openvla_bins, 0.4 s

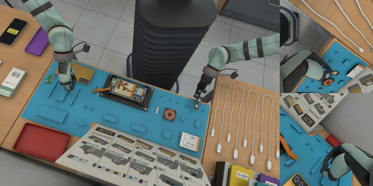R -264 -30 713, 4 45 89, -19 88 -43, 0, tips 15 35 91, 16 44 92, 5 37 60. L 240 33 742, -45 84 -30, 12 -28 -95, 0, tips 14 -35 104, 15 -44 105, 5 -38 52. Base. Camera 724, 8 -36 -93

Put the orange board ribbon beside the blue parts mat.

144 131 131 128 145 127 12 128 119 129 127 137 129 128 128 129 128 128 128 128 128 128 0 128 128 128 128 128 128 128 128 128 128 128 128
